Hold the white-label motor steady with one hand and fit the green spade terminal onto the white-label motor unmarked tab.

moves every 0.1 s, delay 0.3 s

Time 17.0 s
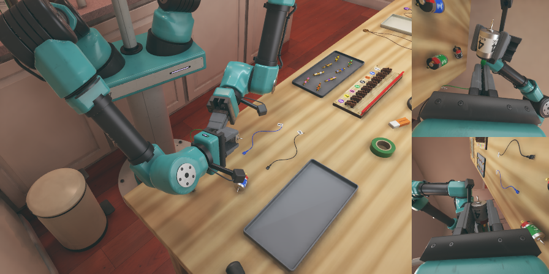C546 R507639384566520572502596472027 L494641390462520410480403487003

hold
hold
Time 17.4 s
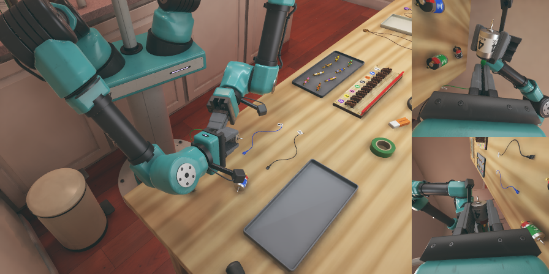C546 R507639384566520572502596472027 L494641390462520410480403487003

L497500500
L497500500
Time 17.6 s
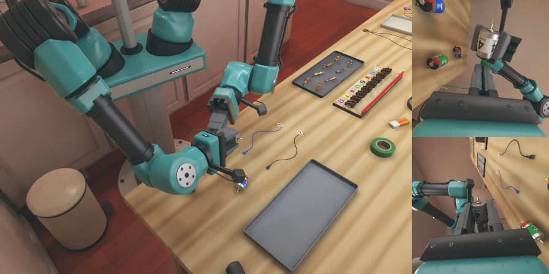C546 R507639385566520572502596472027 L494641390462520410480403487003

L497500501
hold
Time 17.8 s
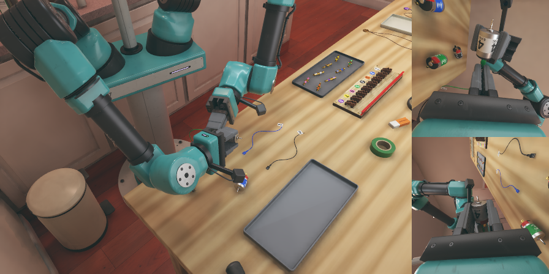C546 R506640385565520573502596472027 L494641390463520409480403487003

L499500500
hold
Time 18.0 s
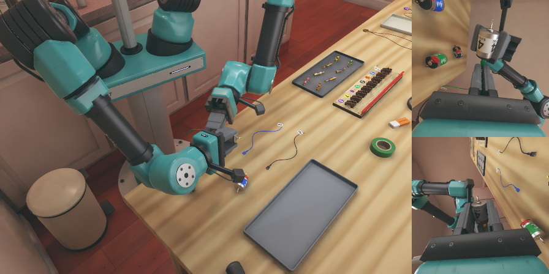C546 R506640385565520573502596472027 L493641390463520409480403487003

hold
L500500500
L501500499500501500521
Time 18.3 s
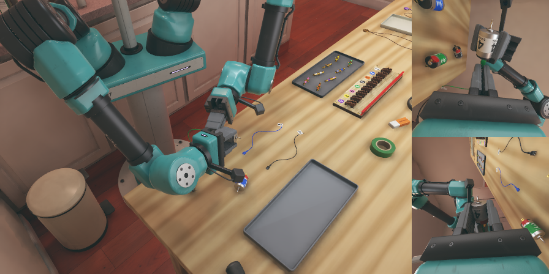C546 R506640385565520573502596472027 L493641390463520409480403487003

hold
hold
hold
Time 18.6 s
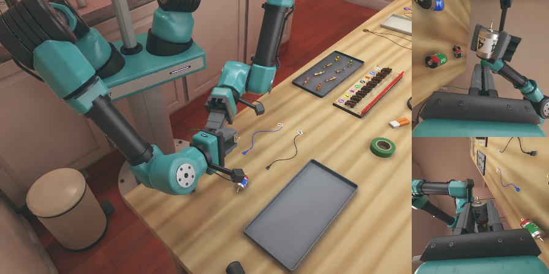C546 R506640385565520573502596472027 L493641390463520409480403487004

hold
hold
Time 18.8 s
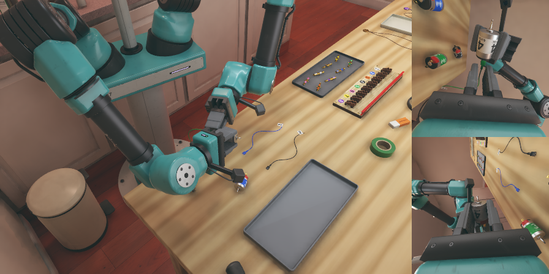C546 R506640385565520573502596472027 L493641390462520409480403487022

hold
hold
